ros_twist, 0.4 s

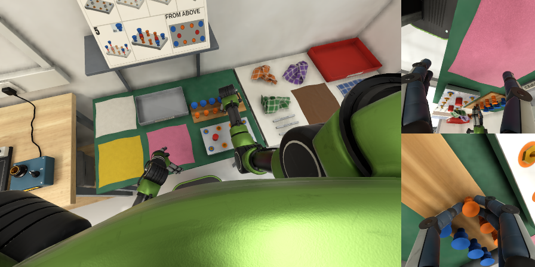R 549 -290 839, -7 4 -100, -84 53 8, 17, tips 0 -16 145, 12 19 147, -12 18 146. L 301 83 882, 12 -32 -94, 94 35 0, 126, tips 0 75 145, 12 -74 147, -12 -74 147. Base. Head -15 69. Camera 86 -14 1730, 35 -9 -93, -26 -97 0

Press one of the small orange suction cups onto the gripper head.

right_twist: {linear: {x: 0.000, y: 0.000, z: 0.000}, angular: {x: 0.00, y: 0.00, z: 0.00}}
right_gripper: {position: 0.000}
right_thumb: {thumb_x: 0.000, thumb_y: 0.016, thumb_z: -0.008}
right_index: {index_x: 0.000, index_y: -0.015, index_z: -0.007}
right_middle: {middle_x: 0.000, middle_y: -0.014, middle_z: -0.005}
left_twist: {linear: {x: 0.000, y: 0.000, z: 0.000}, angular: {x: 0.00, y: 0.00, z: 0.00}}
left_gripper: {position: 0.126}
left_thumb: {thumb_x: 0.000, thumb_y: 0.000, thumb_z: 0.000}
left_index: {index_x: 0.000, index_y: 0.000, index_z: 0.000}
left_middle: {middle_x: 0.000, middle_y: 0.000, middle_z: 0.000}
cmd_vel: {linear: {x: 0.000, y: 0.000}, angular: {z: 0.000}}
head: {pan: 0.00, tilt: 0.00}
